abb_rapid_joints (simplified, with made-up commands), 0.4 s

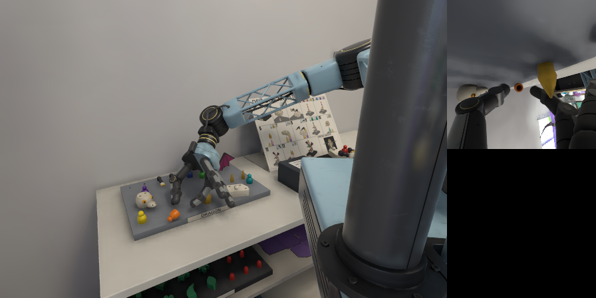R joints 1 85 69 99 150 -63 2, 341 510 51, -77 16 -61, -29 -95 12, 40, tips 0 -36 177, 30 124 157, 0 27 178, -30 125 157. Torso joints 517. Camera -233 291 409, 93 17 -34, 17 -98 -4
MoveAbsJ [0.9,84.7,69.2,98.6,149.5,-63.1,1.6], v10, fine, tool0;
g_MoveTo 39.9;
Set_thumb [0.0,-35.7,176.9];
Set_index [30.3,124.4,157.3];
Set_middle [0.0,27.5,178.1];
Set_ring [-30.3,124.5,157.2];
Set_torso [516.6];

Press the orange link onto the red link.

MoveAbsJ [2.7,87.4,73.7,97.2,145.8,-67.7,4.7], v60, fine, tool0;
g_MoveTo 34.2;
Set_thumb [0.0,-30.2,175.9];
Set_index [30.3,124.4,157.6];
Set_middle [0.0,27.6,178.0];
Set_ring [-30.3,123.9,158.0];
Set_torso [515.2];
